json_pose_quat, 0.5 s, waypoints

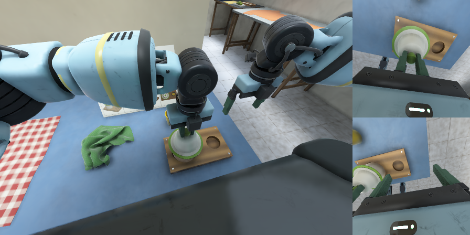R 401 -312 195, 0 0 -100, -1 -100 0, 110. L 372 -104 166, 0 0 -100, 1 -100 0, 22. Base. Head -15 52. Camera 189 -19 497, 60 -16 -79, -26 -97 0
{"right": {"position": [0.401, -0.312, 0.195], "rotation": [0.002, 1.000, -0.004, -0.001], "gripper": 0.110}, "left": {"position": [0.372, -0.104, 0.166], "rotation": [0.002, 1.000, 0.007, -0.002], "gripper": 0.022}, "base": [0.000, 0.000, 0.000], "head": [-0.261, 0.907]}

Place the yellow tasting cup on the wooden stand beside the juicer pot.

{"left": {"rotation": [0.003, 1.000, 0.007, -0.002], "gripper": 0.056}, "head": [-0.259, 0.908]}
